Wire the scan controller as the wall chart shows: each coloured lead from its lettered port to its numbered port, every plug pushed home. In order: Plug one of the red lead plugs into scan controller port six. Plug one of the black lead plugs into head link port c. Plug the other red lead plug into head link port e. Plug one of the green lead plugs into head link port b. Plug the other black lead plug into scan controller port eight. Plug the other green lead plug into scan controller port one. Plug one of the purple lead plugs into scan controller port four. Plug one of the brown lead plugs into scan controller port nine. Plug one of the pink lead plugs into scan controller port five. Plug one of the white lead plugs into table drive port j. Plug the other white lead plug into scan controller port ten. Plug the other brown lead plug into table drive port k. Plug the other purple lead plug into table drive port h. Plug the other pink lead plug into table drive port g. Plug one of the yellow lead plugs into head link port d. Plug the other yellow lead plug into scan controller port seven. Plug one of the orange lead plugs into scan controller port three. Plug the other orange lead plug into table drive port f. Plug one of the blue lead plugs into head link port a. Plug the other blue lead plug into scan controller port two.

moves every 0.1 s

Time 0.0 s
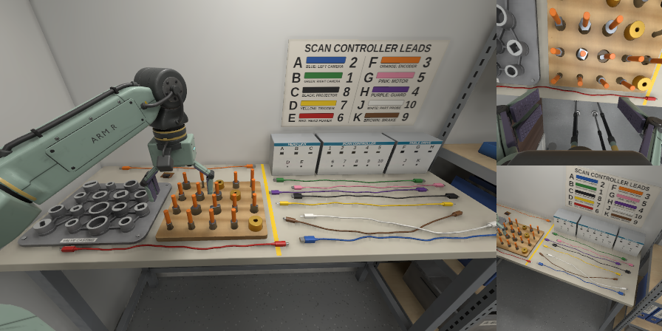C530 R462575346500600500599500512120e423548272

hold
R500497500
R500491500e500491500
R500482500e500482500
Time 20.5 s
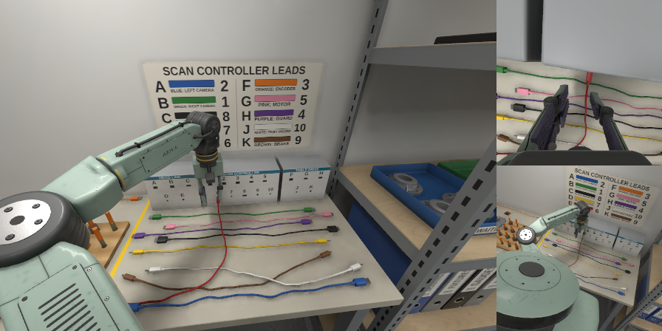C530 R471602378499600506595499530037e432553295

R479500481499469500500e488498481
R478502482499467499500e486507483
R477502482499468499500
R477501482499468500500
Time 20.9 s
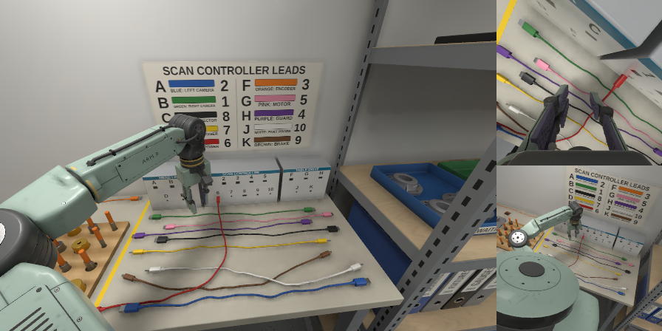C530 R461602369497600504570499571037e427553286

R478501482499468500500
R478502482499468499500e493493479
R478502482499468499500e493494479
R478501482500467500500e490505481
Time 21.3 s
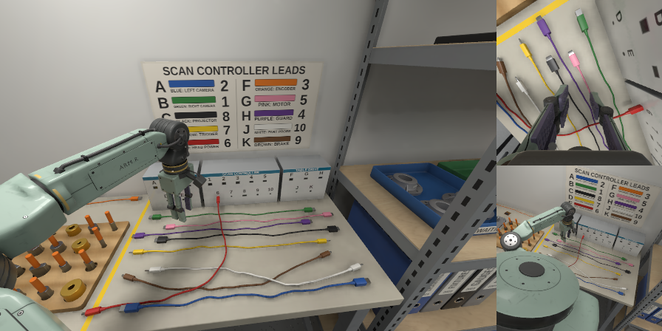C530 R452603362497600502530499596037e423551277

R478502482500468500500e489510482
R477504482500469499500e492503480
R479508483499477499500
R481513484499489500500
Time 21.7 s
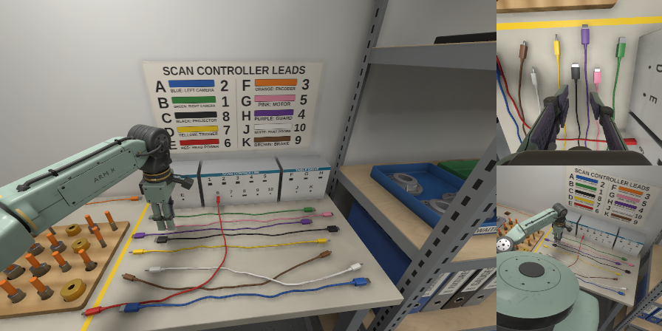C530 R443605354497600500491500600037e420553269

R485514489
R493509494
R499503499
hold
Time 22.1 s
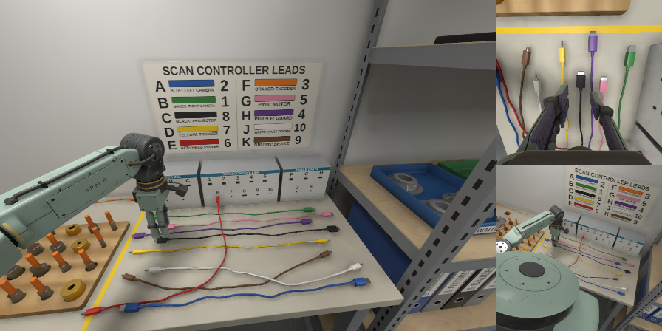C530 R440609352497600500491500600037e418555265

hold
hold
R500508501500500500490
R500515502500501500500
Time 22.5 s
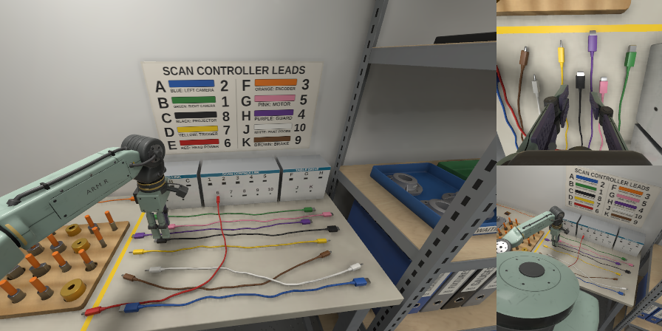C530 R440611352497600500491500600034e418556266

R499520502
R499520501e498507501
R500517501
R500514500
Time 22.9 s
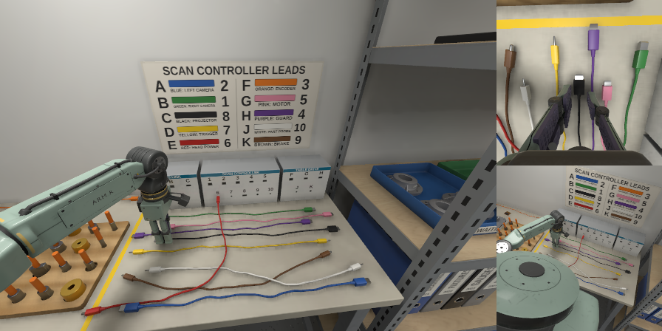C530 R440619353497600500492500600027e417559266

R500508500
hold
R500500500
R500500500500500500473
hold
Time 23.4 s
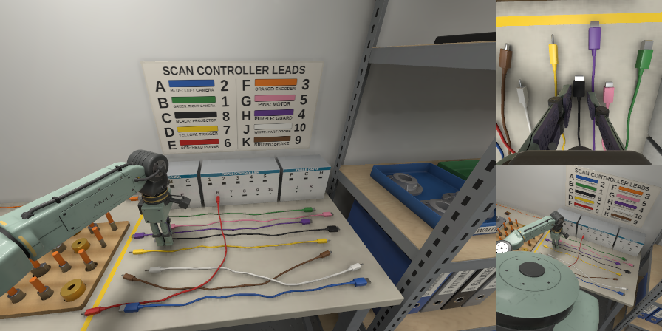C530 R440620353497600500492500600026e416560266

hold
hold
hold
hold
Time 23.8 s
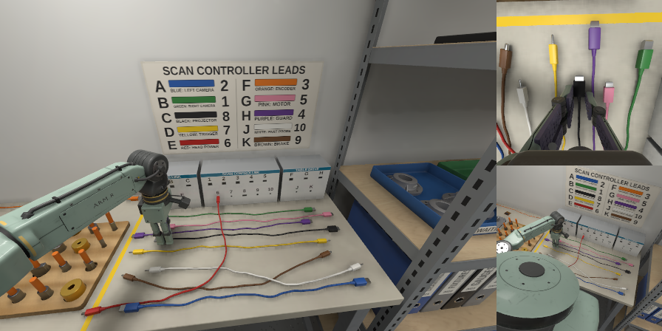C530 R440620353497600500492500600019e416560266

hold
hold
hold
hold
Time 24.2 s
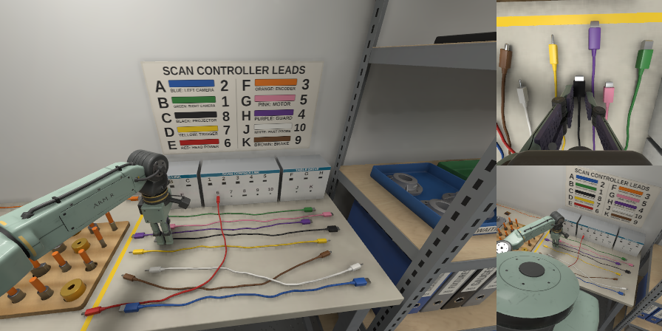C530 R440620353497600500492500600019e416560266

R500492500
R500484500500502500500
R501478500500509500500
R501477500500518500500e503491500
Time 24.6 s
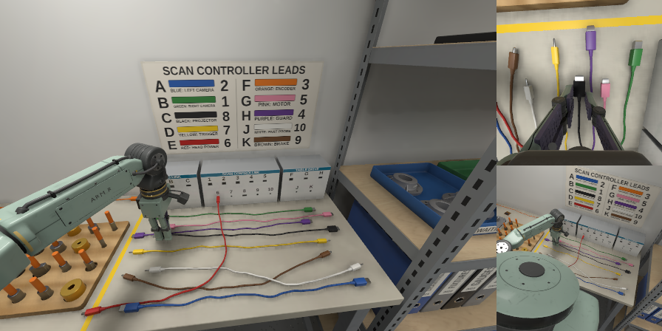C530 R440614353497600500497500600019e417558266

R503478504500526500500
R505480507500531501500
R508484511500532500500
R508486513500532500500e504500514
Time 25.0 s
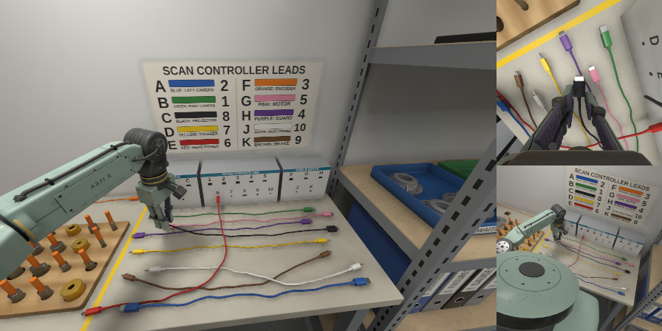C530 R442606356497600502539500592019e418557269

R509486514500532500500e505499515
R510487514500532501500e505500516
R509488515500532501500e505501516
R509488515500532500500e506501517
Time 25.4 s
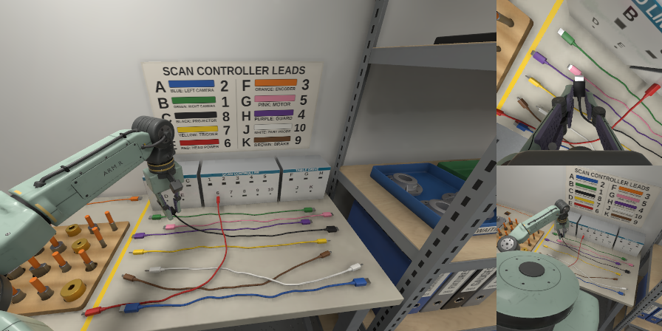C530 R446600362497600503576500564019e420557276

R510489515500533500500e507502518
R509489515500532500500e507501516
R509489517500528500500
R508492519500523500500
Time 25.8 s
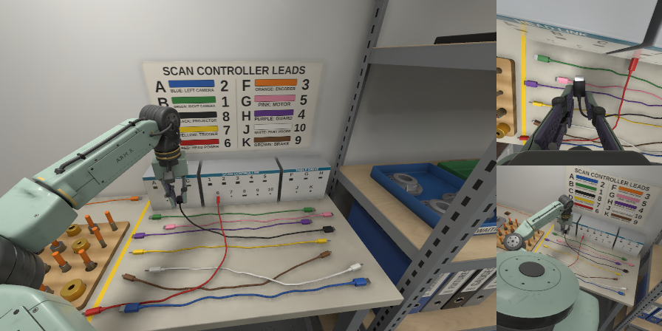C530 R449595368499600503597500524019e423558283

R506498522500514500500
R503502523
R501502516
R500501508
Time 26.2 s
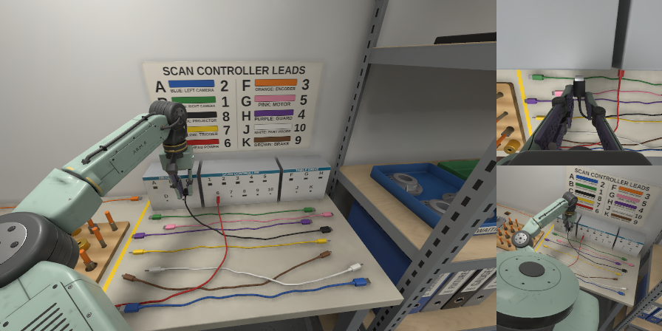C530 R451595377500600503599500512019e428559292

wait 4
R500500500
hold
hold
hold
R501500503501500500500
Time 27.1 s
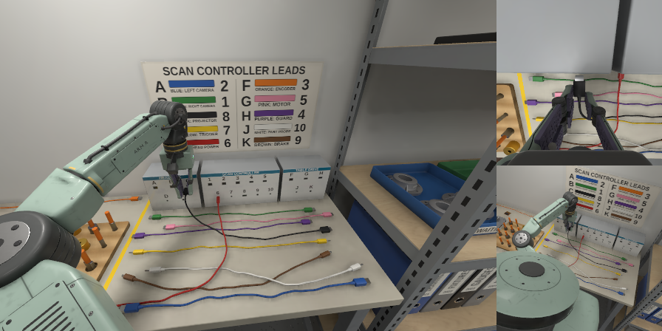C530 R451595378500600503599500512019e428559292

R501500506
R500500508
R499500508500500501500
R499500508e505496505
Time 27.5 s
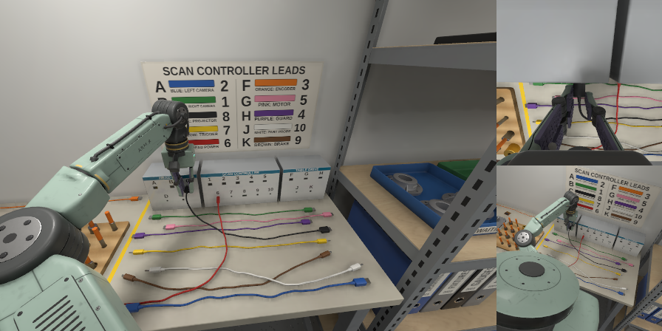C530 R451595381499600503599500512019e429559294

R500500508
R499500509
R499500510
R499500509
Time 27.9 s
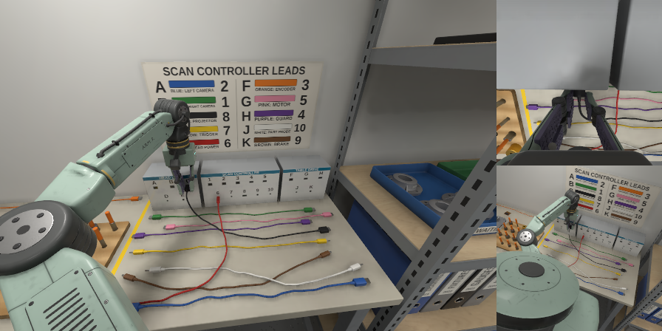C530 R451595383499600502599501512019e431558297

hold
R500500502
R501500498
R501500498
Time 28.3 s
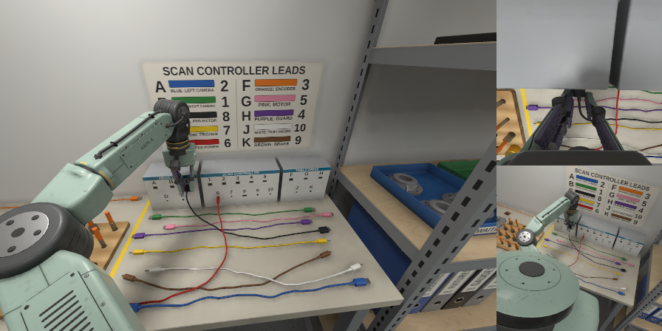C530 R451595382499600504599501512019e430558295

hold
hold
R501500499500500499511
hold
hold
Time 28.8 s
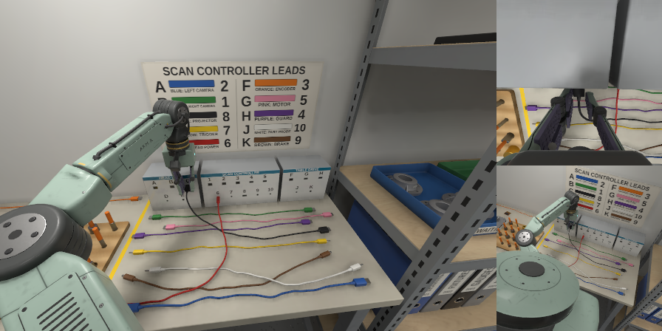C530 R451595382499600504599500512024e430559295

hold
hold
hold
R500496498
R500489496
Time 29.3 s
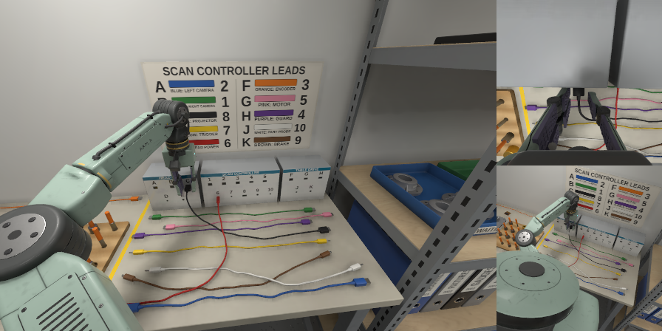C530 R451595382500600504599500512030e430559295

R498482488500498500500
R495477477500494500500e493486480
R491480467500487500500e488486471
R486490461500477500500e484490464
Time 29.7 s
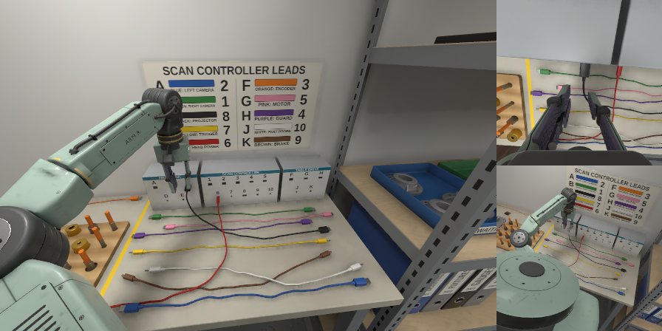C530 R449587373499600505598500522030e427554287

R483500459499471500500e483495461
R482503458499468499500e485495459
R483502457499467499500
R483501458499468499500
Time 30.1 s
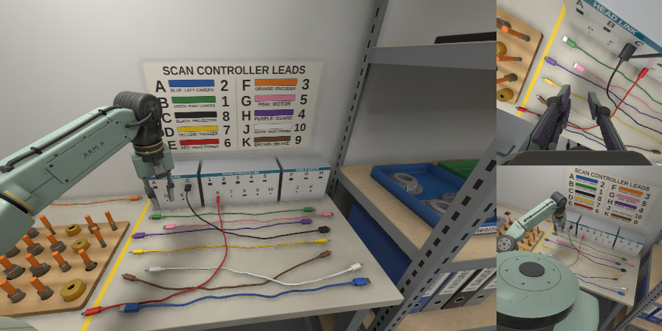C530 R442587355497600504578500563030e420551269

R483502459499469500500
R482502457499468500500e495493455
R483502458500468499500e498492455
R482502458500468499500e500493455
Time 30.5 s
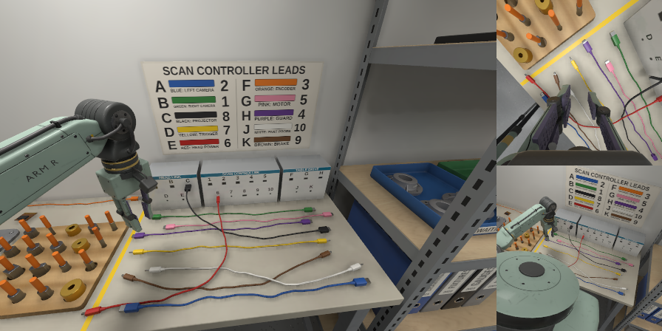C530 R436587339496600502547500588030e418549250

R482502458499468499500e502496457
R482502458499468499500e502502458
R483503458500468500500
R483507458500469500500
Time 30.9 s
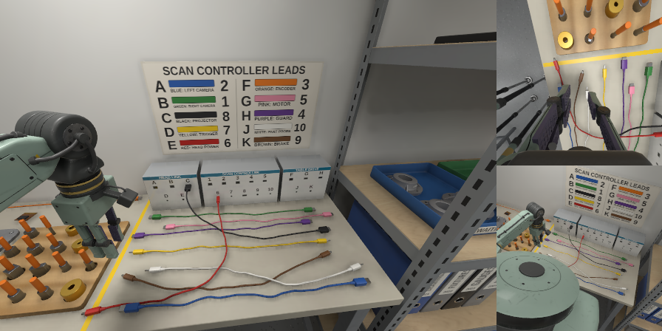C530 R427588319496600501495499600030e419549231

R484519461499476500500
R485536468499488499500
R489544478e499522475
R495539490e498517487
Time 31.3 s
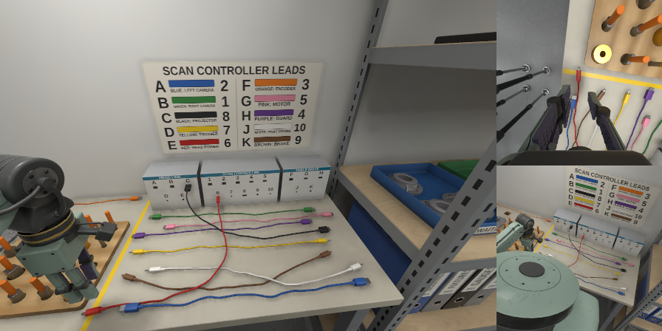C530 R421602305497600500473499596030e421556216

R498527497
R499513500
R499503500
R500501500
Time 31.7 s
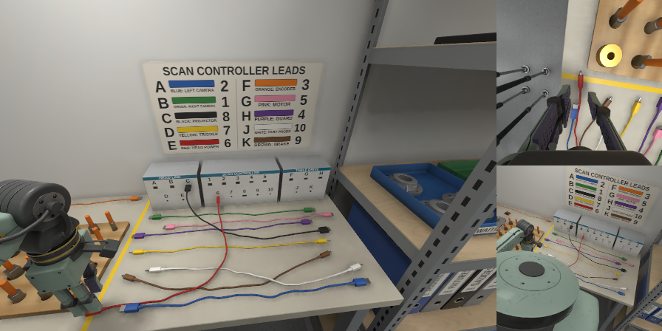C530 R421609304497600499473500596030e420559215

hold
hold
hold
R500507501500501500489
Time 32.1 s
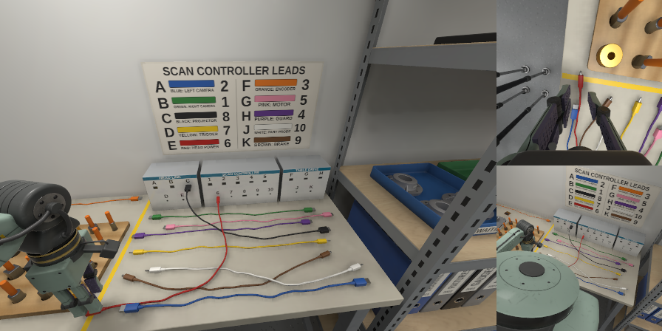C530 R421609304497600499473500596030e420559215

R500515502
R499519502500501500500
R499519501
R499517500
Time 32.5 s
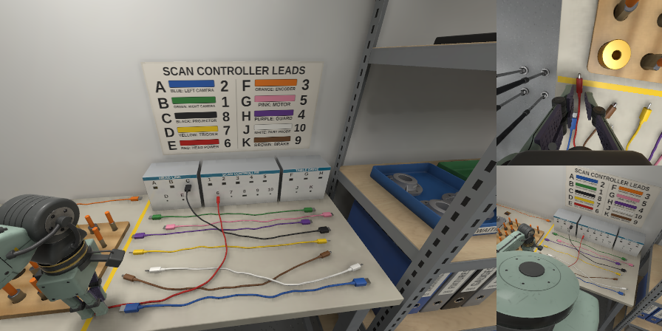C530 R420616305497600499475500597019e419563215

R500514500
R500508500
R500503500
hold
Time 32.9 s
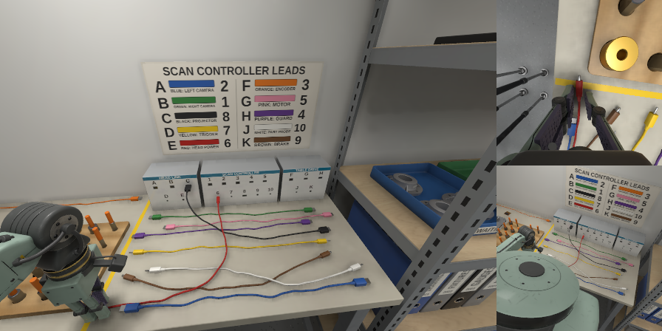C530 R420620305497600499475500597019e418565215

R500500500499501500481
hold
R500500500500500500500
hold
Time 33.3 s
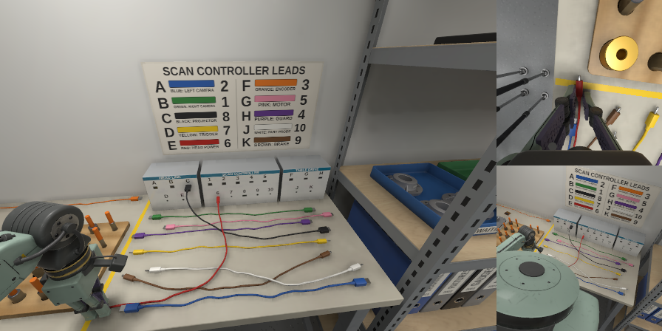C530 R420620305497600499475500597012e418565216

hold
hold
hold
hold
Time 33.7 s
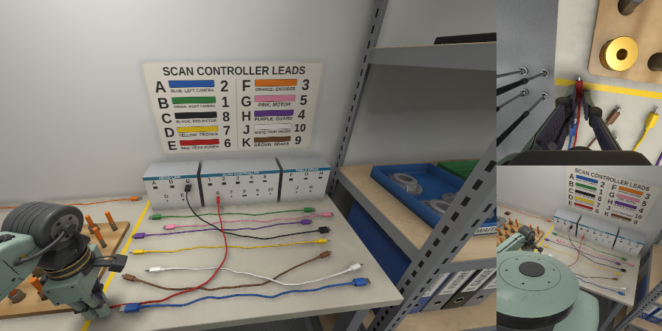C530 R420620305497600499475500597011e418565215

hold
hold
R500492500e502492500
R501483501500501500500
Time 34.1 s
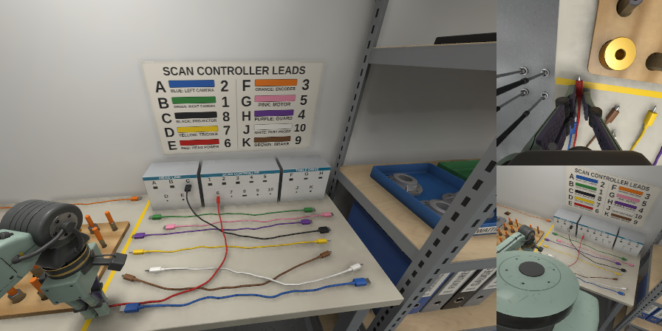C530 R420618305497600499475500597011e418564215

R502473504501509501500
R505467509502518500500
R509471521504525500500
R514480533504529500500e492500526
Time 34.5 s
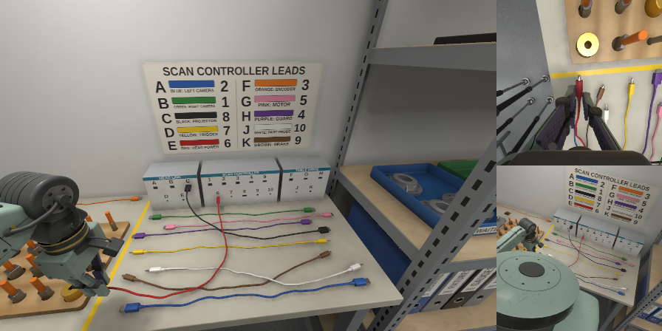C530 R423606311497600504503496600011e418561219

R516485540504532500500e491501534
R516487541505532499500e491506536
R516488540505532498500e492508536
R516488541505532497500e494507539
